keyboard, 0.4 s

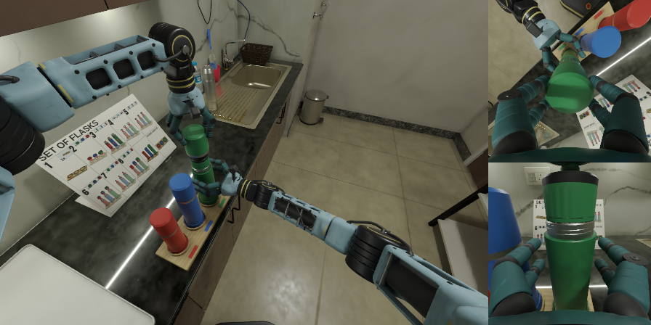R -135 523 425, -92 0 39, 39 0 92, 81, tips 19 -49 131, 19 49 131, -19 48 131, -19 -48 131. L -139 350 429, 0 100 0, -89 0 -46, 53, tips 19 34 131, 19 -35 131, -19 -34 131, -19 33 131. Base. Camera 1543, 0 74 68, 100 0 0

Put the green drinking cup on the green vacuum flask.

R> x5 thumb 0 5 0 index 0 -5 0 middle 0 -6 0 ring 0 5 0 L> a1 f4 q1 x15
